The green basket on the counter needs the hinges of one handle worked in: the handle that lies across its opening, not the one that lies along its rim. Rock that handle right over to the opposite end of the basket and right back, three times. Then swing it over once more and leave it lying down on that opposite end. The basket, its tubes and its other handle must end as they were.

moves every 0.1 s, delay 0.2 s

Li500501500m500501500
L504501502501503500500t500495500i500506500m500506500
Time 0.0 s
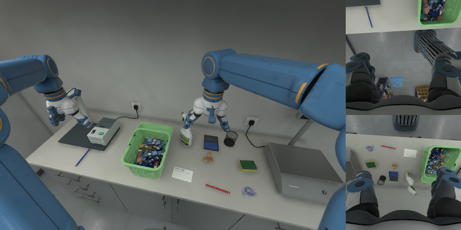C540 R529586342500600500402500521115t500428616i515570617m485570617e561529272 L400593353500600500598500479115t500572616i515429617m485429617e426530280

L510504507502509501500t500488500i500512500m500512500
L518508512502514502500t500488500i500512500m500512500
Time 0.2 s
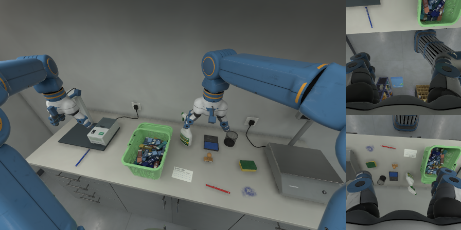C540 R529586342500600500402500521115t500428616i515570617m485570617e561529272 L401593354500600501597501476114t500570616i515433618m485433618e426530280

L525511517503516502500t500489499i500511499m500511499
L529513521504517502500t500490499i500511499m500511499
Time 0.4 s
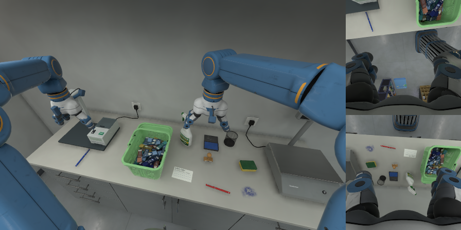C540 R529586343500600500402500521115t500428616i515570617m485570617e561529272 L404595356499600502595502468101t500563617i515439618m485439618e426530281

L531515523504518502500t500489500i500511500m500511500
R500499499 L532517524503519502500t500488500i500512500m500512500
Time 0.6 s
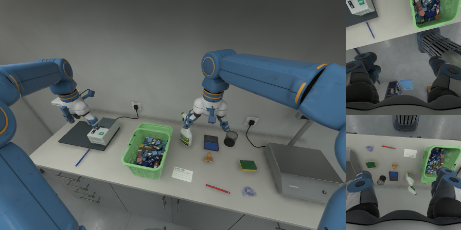C540 R529586343500600500402500521115t500428616i515570617m485570617e561529272 L410598360497600505590505456090t500558616i515445617m485445617e427531283

L532517524503518502500t500488500i500512500m500512500
L533517523504518502500t500488500i500512500m500512500
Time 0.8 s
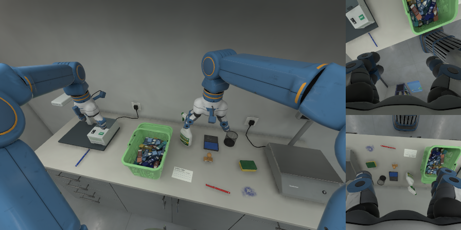C540 R529586342500600500402500521115t500428616i515570617m485570617e561529272 L419602367497600509580508441074t500550616i515453617m485453617e428532286

L533517523504518502500t500488500i500512500m500512500
L531518523504518502500t500488500i500512500m500512500
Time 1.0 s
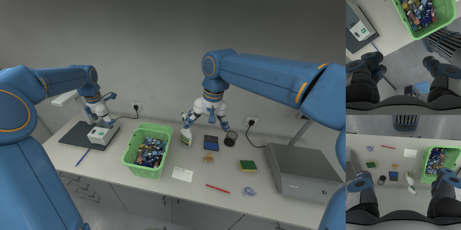C540 R529586342500600500402500521115t500428616i515570617m485570617e561529271 L425605371497599511574510433065t500545616i515457617m485457617e430533289

L531518523504518502500t500488500i500512500m500512500
L531519523504518502500t500487500i500512500m500512500
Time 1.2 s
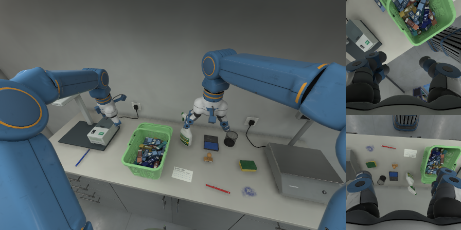C540 R529586342500600500402500521115t500428616i515570617m485570617e561529272 L432609376497599514563513424052t500538616i515464618m485464618e431535294

L530520524504518502500t500497500i500501500m500501500
L529521524503518502500t500496499i500504499m500504499
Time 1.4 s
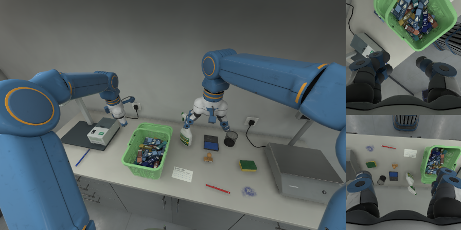C540 R529586342500600500402500521115t500428616i515570617m485570617e561529272 L439614381497598517552516416039t500532616i515470618m485470618e433537298

L528522523503518503500t500496500i500505500m500505500
L528523522504518502500t500497499i500503499m500503499
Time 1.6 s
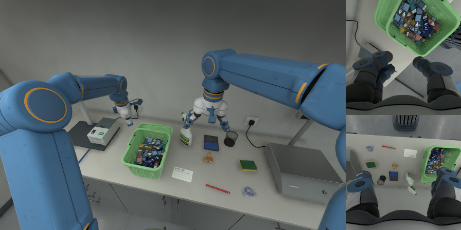C540 R529586342500600500402500521115t500428616i515570617m485570617e561529272 L445618387498598520539519410036t500530616i515471618m485471618e435541303

L527524522504518502500t500496499i500503499m500503499
L525526522504518502500t500497500i500503500m500503500
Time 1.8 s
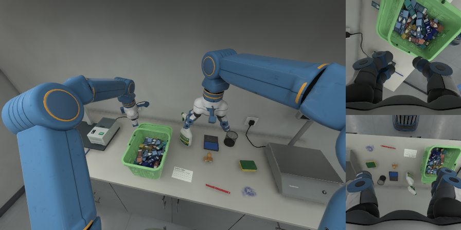C540 R529586342500600500402500521115t500428616i515570617m485570617e561529271 L451624392499597523526522406031t500527616i515474617m485474617e437544308

L523529522504518502500t500498500i500501500m500501500
L520530520504518502500i500501501m500501501
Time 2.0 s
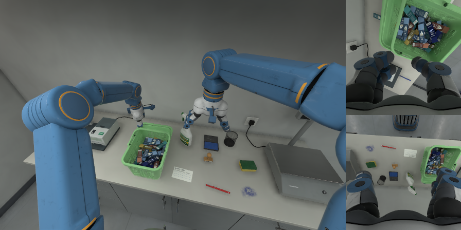C540 R529586342500600500402500521115t500428616i515570617m485570617e561529272 L457629397501597525513525404028t500526615i515475617m485475617e439549313

L515529517504518502500t500499500i500501500m500501500
L509525512503516502500t500497499i500503499m500503499
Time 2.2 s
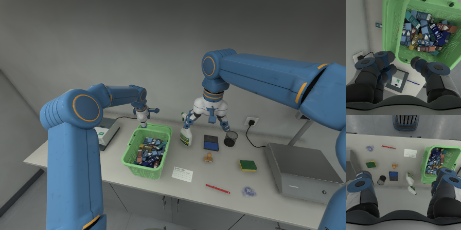C540 R529586342500600500402500521115t500428616i515570617m485570617e561529271 L463638402503596528495528404027t500525616i515475617m485475617e441554318

L505519507503512501500t500499500i500501500m500501500
L502511504502507500500t500501500i500501500m500501500
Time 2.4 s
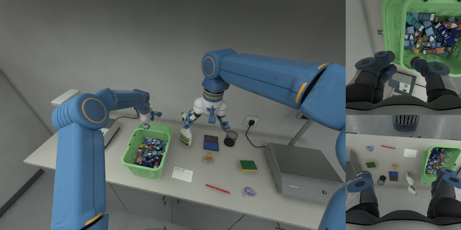C540 R529586342500600500402500521115t500428616i515570617m485570617e561529271 L464642404505596529486529405025t500524615i515476617m485476617e441559321

L500504501t500501501
hold
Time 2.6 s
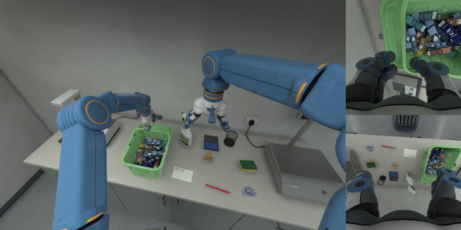C540 R529586342500600500402500521115t500428616i515570617m485570617e561529271 L465645406507595530480531407025t500524615i515477617m485477617e441561322

hold
hold
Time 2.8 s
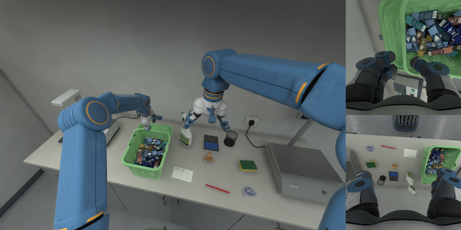C540 R529586342500600500402500521115t500428616i515570617m485570617e561529271 L464645406507595530480531407025t500524616i515477617m485477617e441561322

hold
hold
L500499499
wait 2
L500502500
L501516503
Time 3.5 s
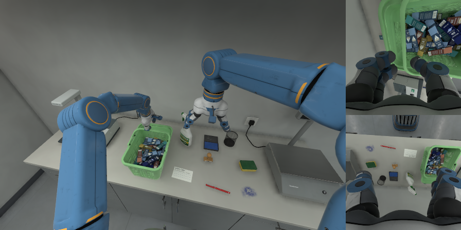C540 R529586342500600500402500521115t500428616i515570617m485570617e561529272 L464645406507595530480531407025t500524616i515477617m485477617e441561322

L501531507e501523512
L501539511
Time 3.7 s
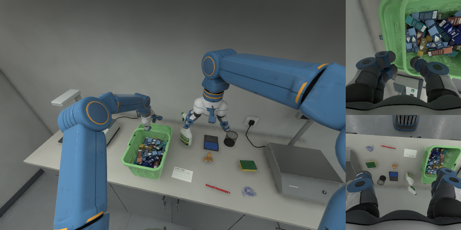C540 R529586342500600500402500521115t500428616i515570617m485570617e561529272 L465650407507595530480531407025t500524616i515477617m485477617e441563323

L502539512
L503533510
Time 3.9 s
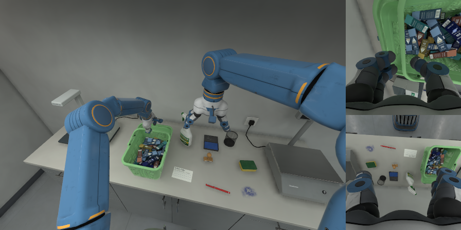C540 R529586342500600500402500521115t500428616i515570617m485570617e561529271 L465659409507595530480531407025t500524616i515477617m485477617e442570326

L502526508t500497500i500502500m500502500
L501519505t500494500i500505500m500505500
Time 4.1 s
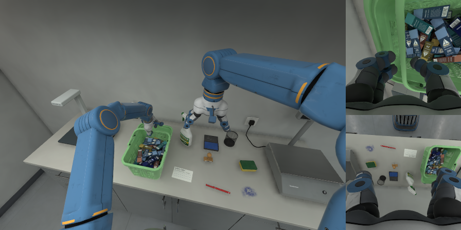C540 R529586342500600500402500521115t500428616i515570617m485570617e561529271 L466664411507595530480530407025t500524616i515477617m485477617e443576329

L500513503
L500508502t500494500i500505500m500505500
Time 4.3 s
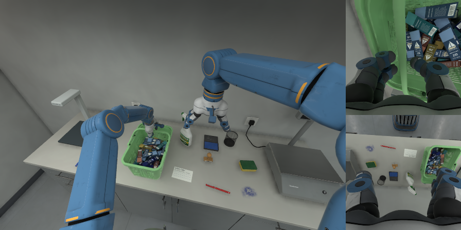C540 R529586342500600500402500521115t500428616i515570617m485570617e560529272 L466669413507595530480531407022t500522616i515478617m485478617e444580330

L500504501i500505500m500505500
Lt500498499i500501500m500501500
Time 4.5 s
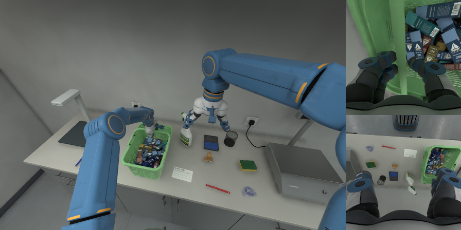C540 R529586342500600500402500521115t500428616i515570617m485570617e561529271 L466671413507595530480531407016t500519616i515481617m485481617e445582331

L500498499t500495498i500503499m500503499
L500492498t500499500i500501500m500501500
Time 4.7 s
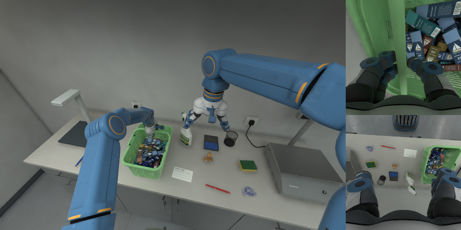C540 R529586342500600500402500521115t500428616i515570617m485570617e561529271 L466671413507595530480531407012t500517616i515483618m485483618e445582331

L500484497t500497499i500503499m500503499
L498472492t500496498i500504498m500504498
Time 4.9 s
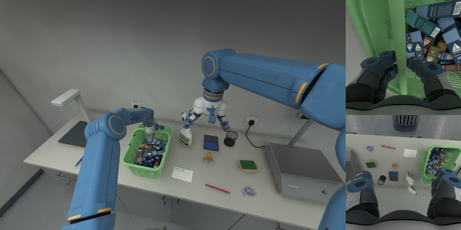C540 R529586342500600500402500521115t500428616i515570617m485570617e561529271 L466669413507595530480531407009t500515615i515484617m485484617e445581331

L497463486t500501500i500501500m500501500
L495458477t500502501
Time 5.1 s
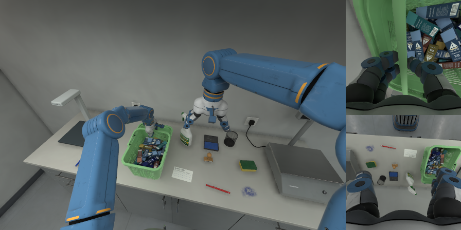C540 R529586342500600500402500521115t500428616i515570617m485570617e561529271 L466664411507595530480531407007t500515615i515485617m485485617e443576329

L493458468
L491464459
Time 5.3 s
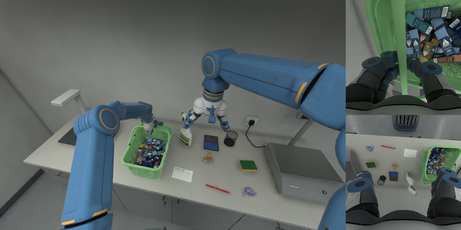C540 R529586342500600500402500521115t500428616i515570617m485570617e561529271 L465655407507595530480531407007t500515615i515485617m485485617e441567325

L490472453
L490482449
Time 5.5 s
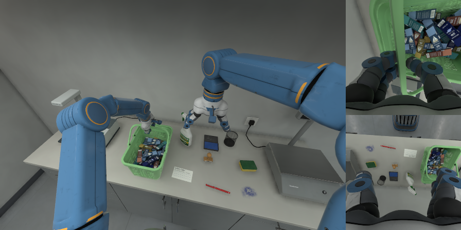C540 R529586342500600500402500521115t500428616i515570617m485570617e561529272 L463647398507595531480531407009t500516616i515485617m485485617e438556318

L489492447e487469467
L489502447e489475470
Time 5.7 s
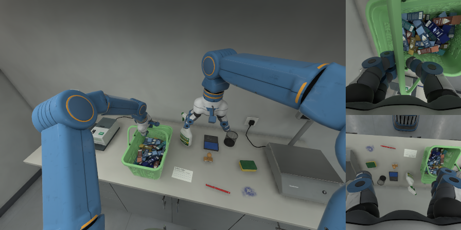C540 R529586342500600500402500521115t500428616i515570617m485570617e561529272 L460643388507595531480531407009t500516616i515485617m485485617e436548311

L489510448
L489521451
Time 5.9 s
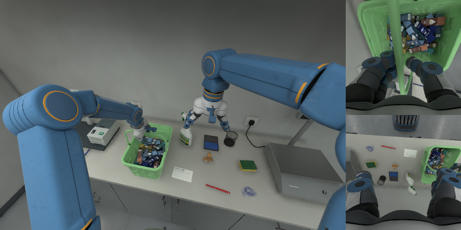C540 R529586342500600500402500521115t500428616i515570617m485570617e561529272 L458643376507595531480531407009t500516616i515485617m485485617e433542304

L491529457
R500500500 L494529469
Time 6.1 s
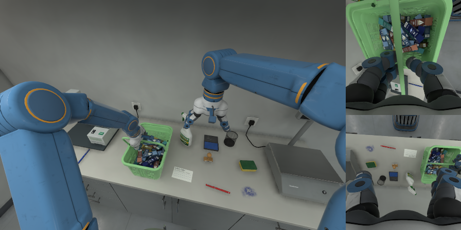C540 R529586342500600500402500521115t500428616i515570617m485570617e561529272 L456647365507595531480531407009t500516616i515485617m485485617e433539300

L496526480
L497525485
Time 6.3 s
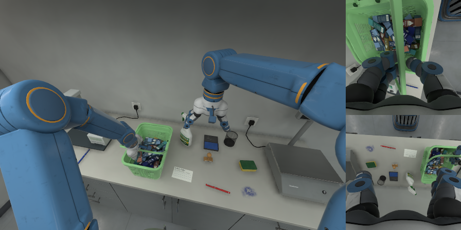C540 R529586342500600500402500521115t500428616i515570617m485570617e561529272 L454654358507595531481531407009t500516616i515485617m485485617e436538301

L498525486
L499526487
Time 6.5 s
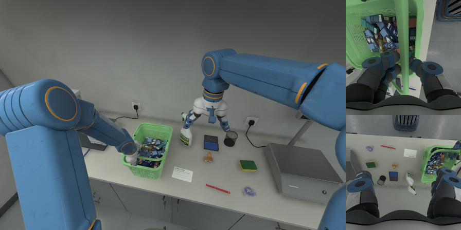C540 R529586342500600500402500521115t500428616i515570617m485570617e561529271 L453661354507595530480531407009t500516616i515485617m485485617e442539304

L498522492e544514520
L497515496e527513514
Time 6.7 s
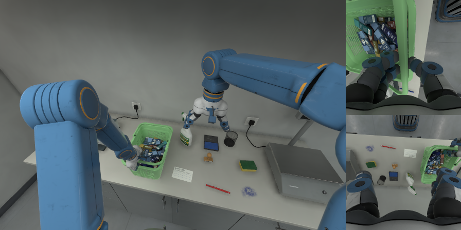C540 R529586342500600500402500521115t500428616i515570617m485570617e561529272 L453665352507595530480531407009t500516616i515485617m485485617e453541309

L497509498e513508508
Le505504503
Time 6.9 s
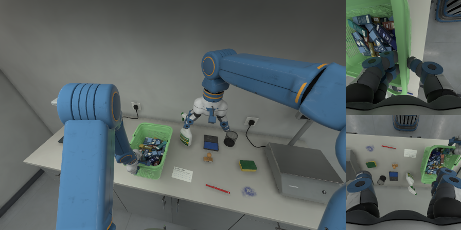C540 R529586342500600500402500521115t500428616i515570617m485570617e560529271 L453670350507595530480531407009t500516616i515485617m485485617e459544311

hold
Li500501500m500501500
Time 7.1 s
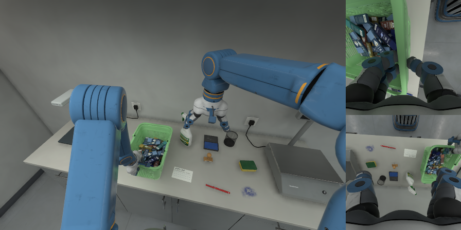C540 R529586342500600500402500521115t500428616i515570617m485570617e561529271 L453670351507595530480531407010t500516616i515484617m485484617e461545312

hold
L500498500
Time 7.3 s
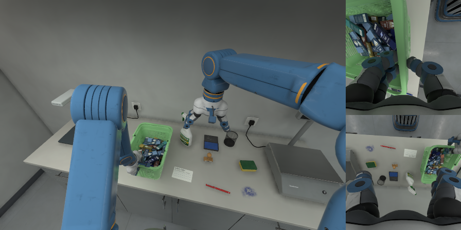C540 R529586342500600500402500521115t500428616i515570617m485570617e560529272 L452670351507595530480531407010t500516616i515484618m485484618e461545312

L500493500
L501486502
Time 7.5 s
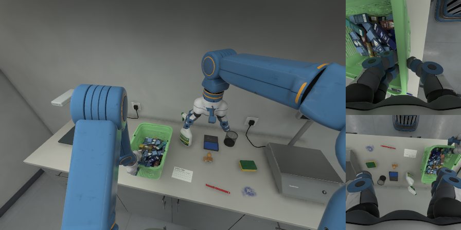C540 R529586342500600500402500521115t500428616i515570617m485570617e561529271 L453669351507595530480531407009t500517616i515485618m485485618e461545312

L502479505i500502500
L502476509i500501500
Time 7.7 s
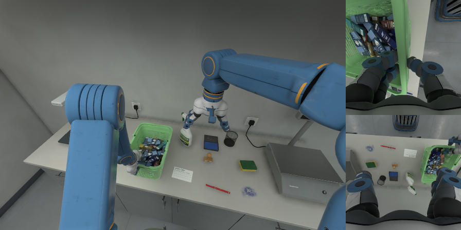C540 R529586342500600500402500521115t500428616i515570617m485570617e560529271 L453666351507595530480531407009t500517616i515485618m485485618e457542310

L502477513
L501479514
